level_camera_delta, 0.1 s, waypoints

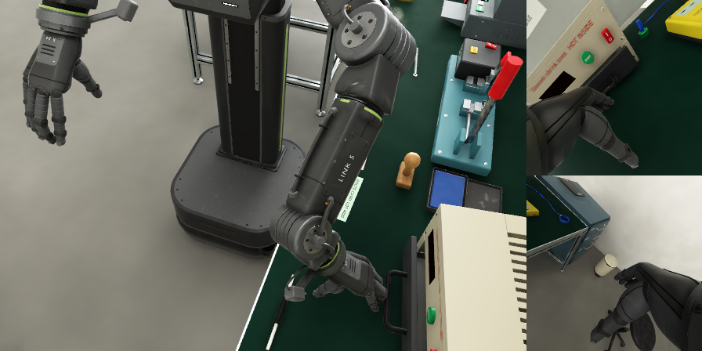R -265 456 454, 0 100 0, -35 0 -94, 81, tips 13 -10 103, 18 89 104, 3 90 105, -11 90 102, -24 88 86. L 148 726 285, -1 100 0, -98 -1 20, 81, tips 13 10 103, 18 -89 104, 3 -89 105, -11 -90 102, -24 -88 86. Camera 758, 1 80 60, 100 -1 0

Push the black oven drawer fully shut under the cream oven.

R500500500500500500500 L513500498500501499500m500498500
